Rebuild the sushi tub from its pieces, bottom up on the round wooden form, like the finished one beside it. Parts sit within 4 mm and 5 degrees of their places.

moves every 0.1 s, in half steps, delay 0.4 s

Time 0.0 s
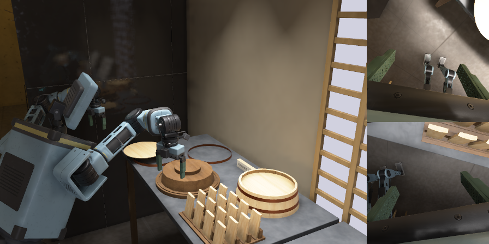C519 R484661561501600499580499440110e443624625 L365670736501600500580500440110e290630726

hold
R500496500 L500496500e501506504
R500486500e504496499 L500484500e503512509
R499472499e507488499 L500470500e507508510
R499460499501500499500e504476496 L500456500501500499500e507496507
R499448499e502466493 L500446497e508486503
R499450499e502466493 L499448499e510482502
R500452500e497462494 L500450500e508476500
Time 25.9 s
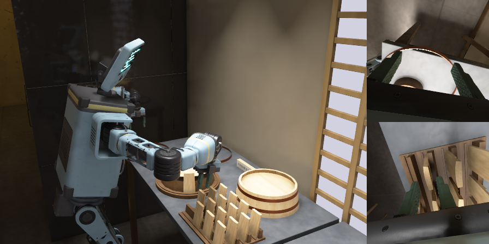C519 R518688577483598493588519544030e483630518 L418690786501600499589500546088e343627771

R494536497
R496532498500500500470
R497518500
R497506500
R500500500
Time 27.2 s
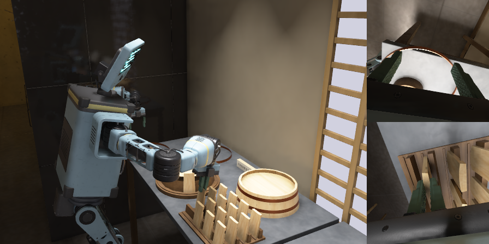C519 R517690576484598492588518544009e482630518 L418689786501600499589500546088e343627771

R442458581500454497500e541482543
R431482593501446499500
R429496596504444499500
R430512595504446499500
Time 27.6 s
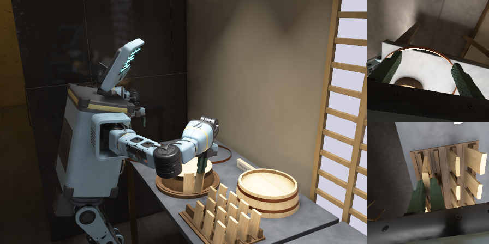C519 R514668580485598491585518550009e484626519 L418689786501600499589500546088e343627771

R437526588504452499500
R452550568503462500500e535514563
R466574546503474500500
R483588522503488500500
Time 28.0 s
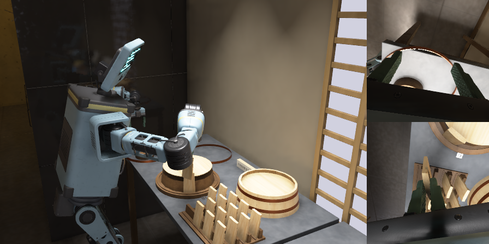C519 R500662598491599488560515578009e494624531 L418690786501600499589500546088e343627771

R494590506
R500574500
R501552499500500500500
R500528500
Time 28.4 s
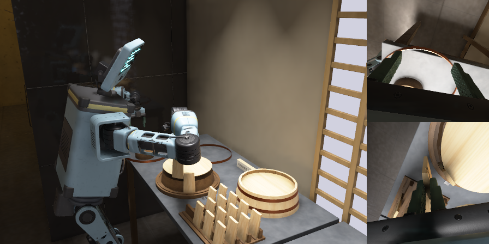C519 R490672613496599487535513593009e502627544 L418690787501600499589500546088e343627771

hold
hold
hold
R503502509
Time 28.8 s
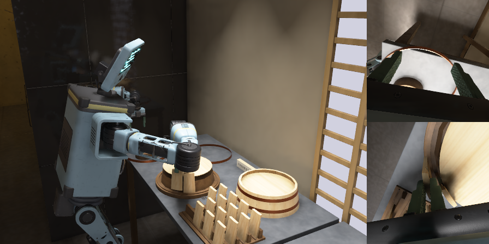C519 R489688614496599488534513593009e501635544 L418689786501600499589500546088e343627771

R507506516
R507508519
R505510517
R503512511
R501512504499500501500
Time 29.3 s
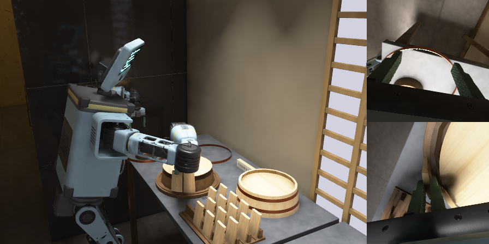C519 R489689615496599488534513593009e501636545 L418689786501600499589500546088e343627771

R503510503496500501500
R503506506494500503500
R501502504494500503500
hold
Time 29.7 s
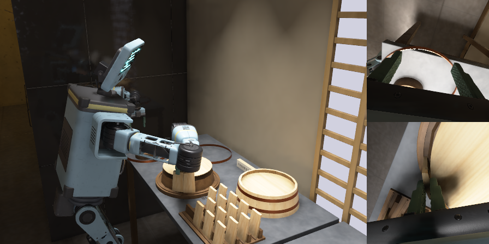C519 R490692618496599488534513593009e503637548 L418690786501600499589500546088e343627771

hold
R500500500501500499510
hold
hold
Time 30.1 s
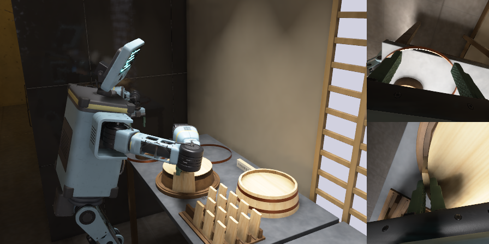C519 R490693619494598484534517593009e504638551 L418690786501600499589500546088e343627771

hold
R500496500
R503474503499500501500
R508454503499502501500e507472504
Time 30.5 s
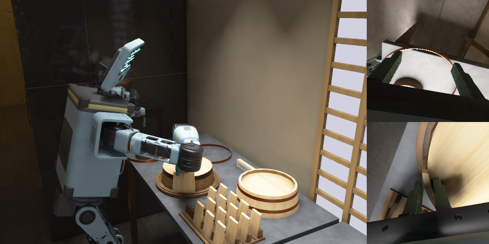C519 R490693619494599484534517593019e504638551 L418689786501600499589500546088e343627771

R531452484500516500503
R556466455500530500505
R575486431499542501500
R585506418499546501500
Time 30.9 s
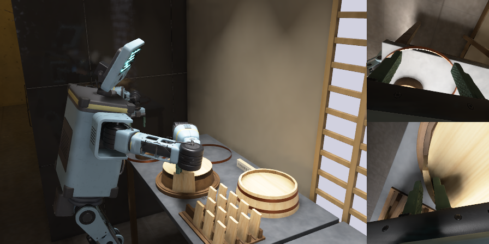C519 R491689619494598484534517593019e504637551 L418689786501600499589500546088e343627771

R590514414500548500500
R588514416500550500505
R585514418500548500500
R580514424499544499500e479492473
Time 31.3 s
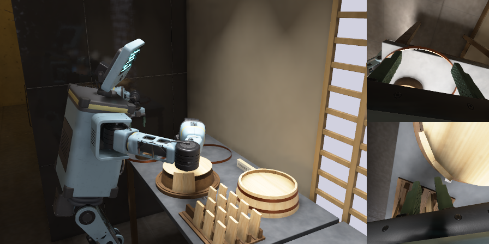C519 R504684609489598485555518582024e501632542 L418689786501600499589500546088e343627771

R562510441499534499500
R543506461499522499500
R520506481500512500500
hold
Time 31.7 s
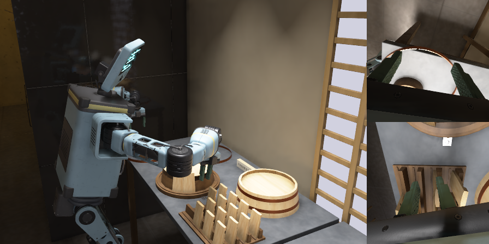C519 R523687591484598490580518557029e493632530 L418690786501600499589500546088e343627771

hold
R501500501
hold
R500502500
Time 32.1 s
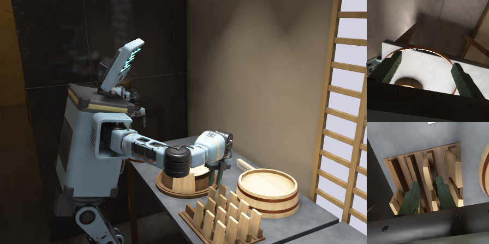C519 R530688583483598492588518544029e491632528 L418690786500600499589500546088e343627771

R497514500
R496528498
R494534497
R494532497499500499470
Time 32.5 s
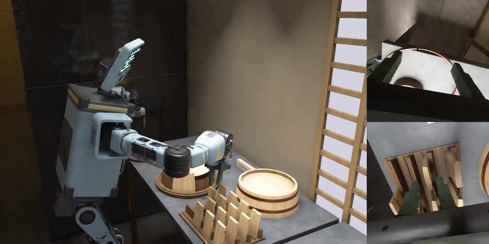C519 R531688583483598492588518544029e491632528 L418690786501600499589500546088e343627771

R496520498
hold
hold
R500496500
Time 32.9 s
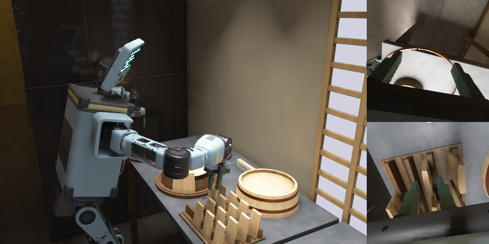C519 R530694583484598492588518544029e491633527 L418690786501600499589500546088e343627771

R500472500
R500442500
R500412500
R497392503
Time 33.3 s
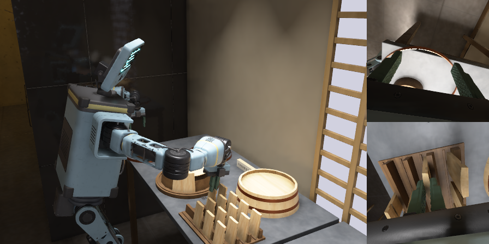C519 R529696583484598492588518544009e491634527 L418689786501600499589500546088e343627771

R483388514500496500500e507466507
R461398529500492500500e508468509
R434430549500486500500e511478514
R411466566500482500500
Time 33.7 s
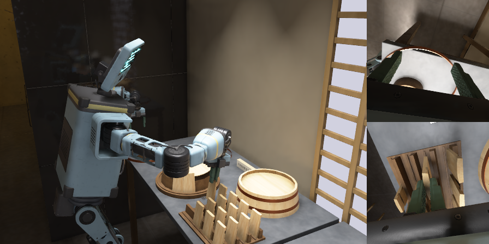C519 R529681583484598492588518544009e490631526 L418689786501600499589500546088e343627771

R401488573501480499500
R398500575501480499500
R398502575503480500500
R396504577503480500500e535492557
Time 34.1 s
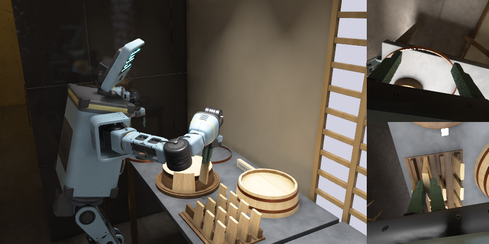C519 R519663591486599491584517551009e492625528 L418689786501600499589500546088e343627771

R398510575503482500500
R404520573503482500500
R422546558503486500500
R445574541503490500500
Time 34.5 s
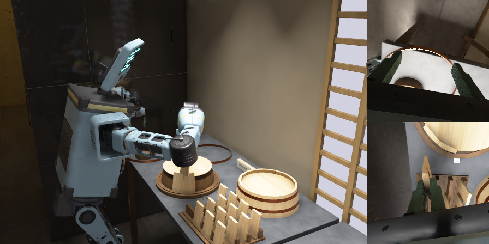C519 R497662607489599490576515563009e497625536 L418690786500600499589500546088e343627771

R471590522
R488592508e498544504
R499578501e496534496
R500556500
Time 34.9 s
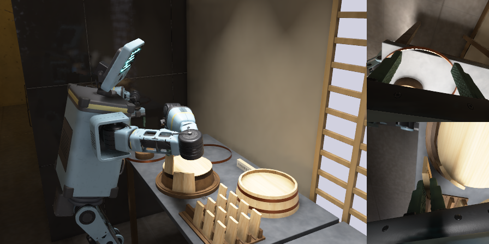C519 R479669620492599490568513572009e505625551 L418690787501600499589500546088e343627771

R500530500
R500508500
hold
hold
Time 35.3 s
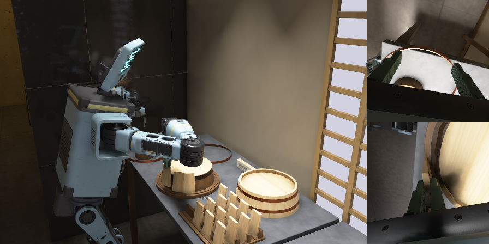C519 R476687622491599490567513573009e505634554 L418690786501600499589500546088e343627771

R506504506
R510508513
R512510516
R512510516
R508512509
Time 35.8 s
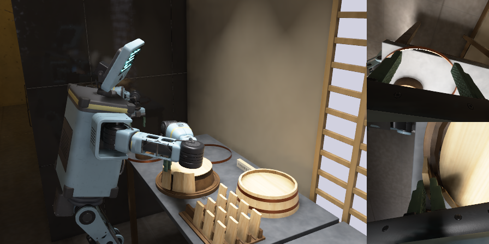C519 R476689622491599490567513573009e505636554 L418689786501600499589500546088e343627771

R503512503499500501500
R503510503497500503500
R504506504494500506500
hold
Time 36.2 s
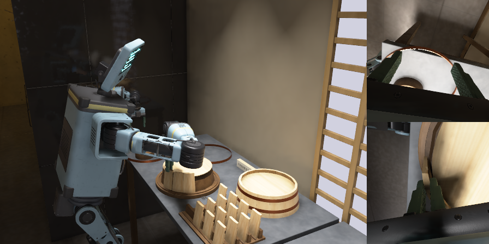C519 R479691625491599490567513573009e505637556 L418690786501600499589500546088e343627771

hold
hold
R500500500500500500500
hold
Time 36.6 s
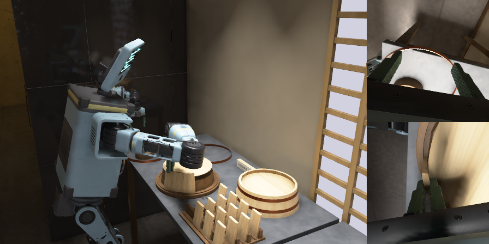C519 R479693625489599488567517572009e506638558 L418689786501600499589500546088e343627771

hold
hold
R500500500500500500510
hold
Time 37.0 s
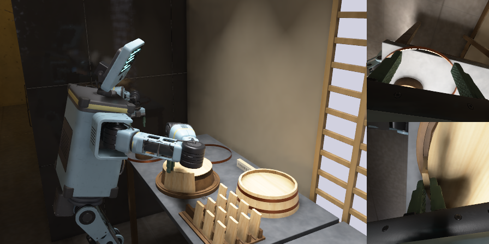C519 R479693626488598487567517572009e506638558 L418690786501600499589500546088e343627771

hold
hold
R500498500
R503478503
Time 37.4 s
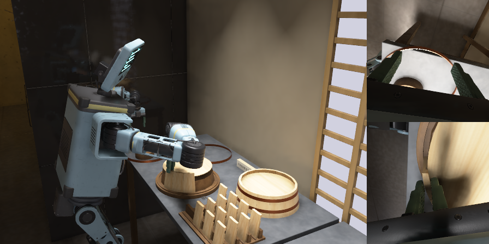C519 R479693626488598487567518572019e506638558 L418689786501600499589500546088e343627771

R510454504
R536450491500504500503
R569462468500510500504
R593484447500516500500
R608502436500518500500
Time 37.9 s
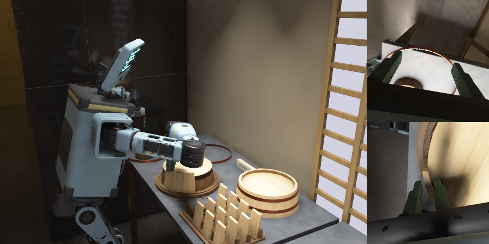C519 R480690626488598487567518572019e506638558 L418689786501600499589500546088e343627771

R612512432499518501500
R612512432500518500504e476492451
R612512432500518500500e481490463
R613510433499518499500
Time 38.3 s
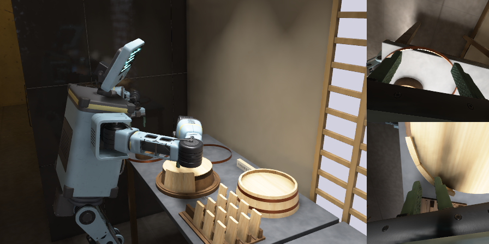C519 R496683618487598488573518566023e504633550 L418689786501600499589500546088e343627771

R610512433499518499500
R606510437499518499500
R586510448499514499500
R560508465499510499503
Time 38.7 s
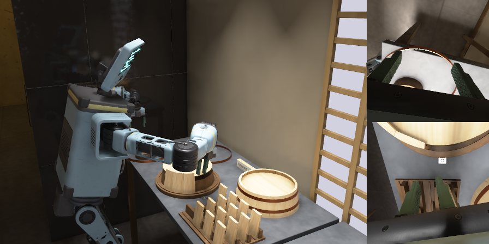C519 R520686603484598490581519556027e499632539 L418690786501600499589500546088e343627771

R533504482
hold
R501500501501500499500
hold
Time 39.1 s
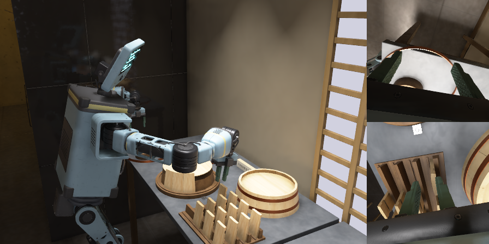C519 R540688591483598491587519546028e498632538 L418689786501600499589500546088e343627771

hold
hold
R497516500
R494530497
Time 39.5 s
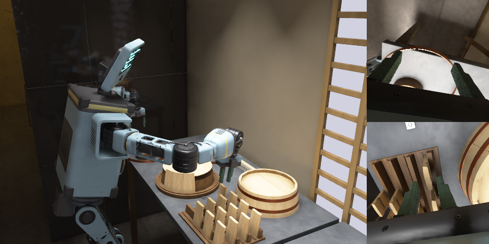C519 R543688590484598492588518545030e499632538 L418690786501600499589500546088e343627771

R494536497
R496532498500500500469
R497520500
hold
hold
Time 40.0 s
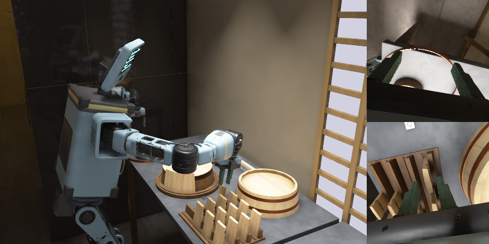C519 R542691589484598492588518545030e498634538 L418690786501600499589500546088e343627771

R500494500
R500470500
R500438500e500472497
R500406500
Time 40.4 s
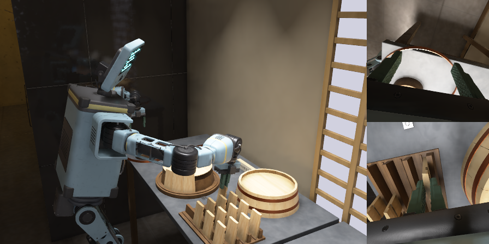C519 R542696589484598492588518545010e498635538 L418689786501600499589500546088e343627771

R494386503
R473388515
R450400531
R420436549499502499500
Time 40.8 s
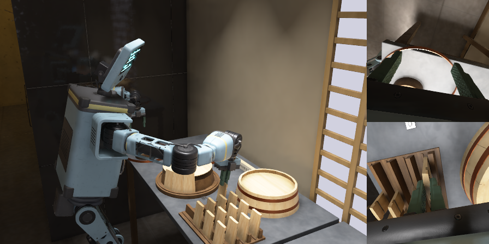C519 R542689589484598492588518545009e498633537 L418689786501600499589500546088e343627771

R398470561e499486496
R387492567501502499500
R385500568
R385502571503502500500
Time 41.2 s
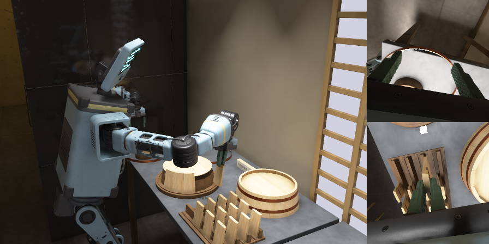C519 R536666593484598492588518545009e498625537 L418690786500600499589500546088e343627771

R385502571
R385502571501502499500e526490553
R385504571501502499500e528488567
R384506570e529490583
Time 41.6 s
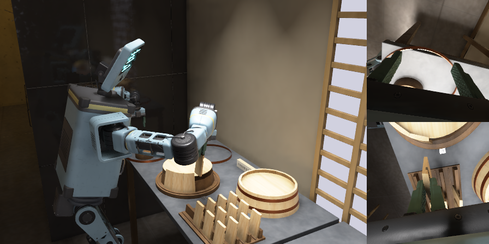C519 R513662606487599492589515543009e499624538 L418689786501600499589500546088e343627771

R388516568503502500500e528496593
R408542557e522512584
R433570542e514532567
R461590523
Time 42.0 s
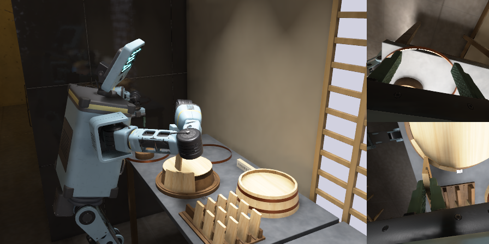C519 R489662621488599493590514542009e504622549 L418689786501600499589500546088e343627771

R484596510
R496582501
R500562500
R500532500
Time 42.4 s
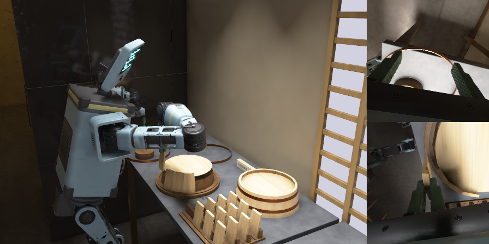C519 R469671633489599493590513542009e509624567 L418690787501600499589500546088e343627771

R500510500
hold
R500500500
R501502501
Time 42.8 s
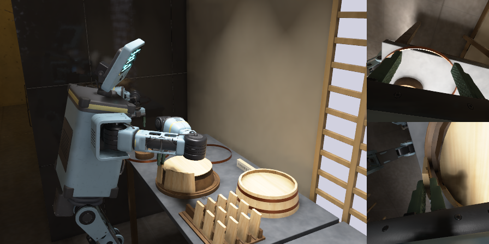C519 R467688634488599494590513542009e508635568 L418689786501600499589500546088e343627771

R507504504
R513506507500502500500
R517508509
R517510509
R511512506
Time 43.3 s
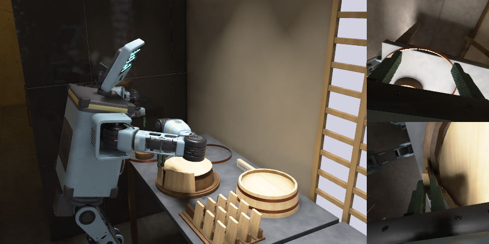C519 R468690634488599494590513542009e508636568 L418689786501600499589500546088e343627771

R506512503
R504510502498500504500
R506506503498500507500
hold
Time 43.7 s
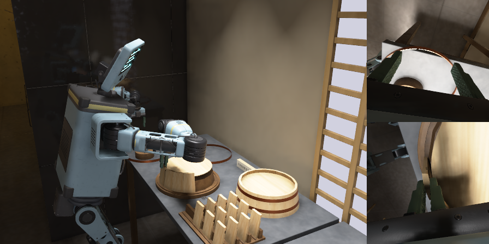C519 R471692635488599494590513541009e508636568 L418690786501600499589500546088e343627771

hold
R500502500
R500502500500500500500
hold
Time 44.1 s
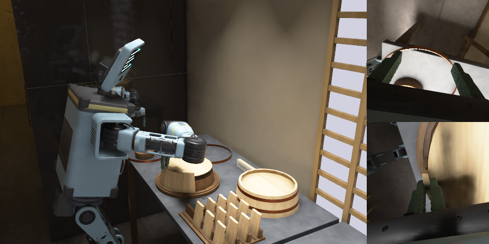C519 R472693636485599493590517541009e508638568 L418689786501600499589500546088e343627771

hold
R500502500500500500510
hold
hold
hold
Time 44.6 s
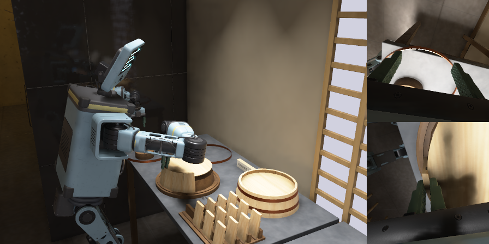C519 R472693636484599493590517541009e508638568 L418690786501600499589500546088e343627771

R500496500
R504476502
R510454499
R523450472e497464465
R538460439500500500503e486468425
